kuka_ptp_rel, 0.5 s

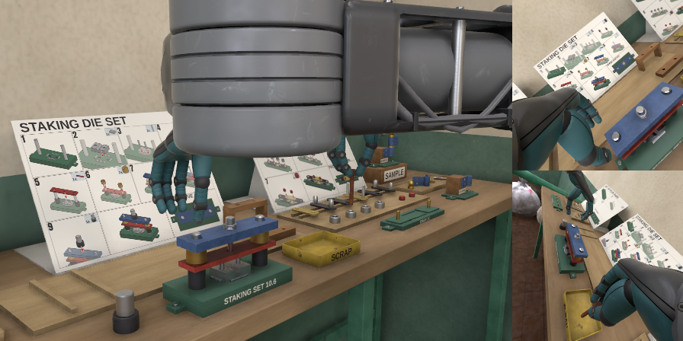R joints 90 33 -87 108 -102 58 -158, 496 25 175, 0 -1 -100, 56 83 -1, 6, tips 15 36 124, 21 56 125, 4 59 125, -12 52 122. L joints 106 88 -107 122 67 -56 39, 501 380 155, 3 -1 -100, -100 4 -3, 45, tips 15 -17 125, 21 -76 126, 4 -77 125, -13 -77 122. Torso joints 331. Base. Camera -165 759 354, 78 -60 -18, -61 -80 0

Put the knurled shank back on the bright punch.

R: PTP_REL {A1 -0.01, A2 0.03, A3 -0.01, A4 0.08, A5 -0.02, A6 0.00, A7 0.05}
R: GRIP(0.0)
L: PTP_REL {A1 -5.93, A2 3.87, A3 -1.10, A4 -4.71, A5 -9.87, A6 -0.76, A7 13.84}
L: GRIP(45.5)
